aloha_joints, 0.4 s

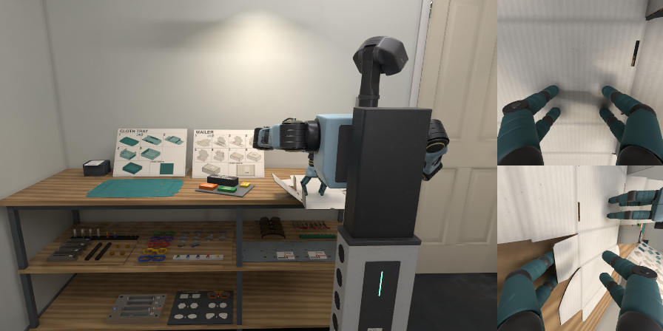R joints 45 30 -35 63 91 -83 -79, 566 -154 45, 1 74 -67, 1 67 74, 61, tips 19 -38 131, 19 39 131, -19 38 131, -19 -38 132. L joints 79 22 -97 87 81 -78 -24, 476 50 17, 0 0 -100, 1 100 0, 60, tips 18 38 131, 19 -38 131, -19 -38 131, -19 38 131. Torso joints 687. Base. Camera -952 429 514, 97 -4 -25, -4 -100 1
[1.387, 0.383, -1.695, 1.519, 1.410, -1.370, -0.420, 0.54, 0.018, 0.038, 0.131, 0.019, -0.038, 0.131, -0.019, -0.038, 0.131, -0.019, 0.038, 0.131, 0.782, 0.532, -0.608, 1.097, 1.595, -1.440, -1.385, 0.55, 0.019, -0.038, 0.131, 0.019, 0.039, 0.131, -0.019, 0.038, 0.131, -0.019, -0.038, 0.132, 0.687, 0.000, 0.000, 0.000]

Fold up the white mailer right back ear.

[1.363, 0.366, -1.707, 1.481, 1.390, -1.346, -0.433, 0.53, 0.018, 0.038, 0.131, 0.019, -0.038, 0.131, -0.019, -0.038, 0.131, -0.019, 0.038, 0.131, 0.796, 0.519, -0.612, 1.066, 1.593, -1.444, -1.398, 0.55, 0.019, -0.038, 0.131, 0.019, 0.038, 0.131, -0.019, 0.038, 0.131, -0.019, -0.038, 0.131, 0.687, 0.000, 0.000, 0.000]
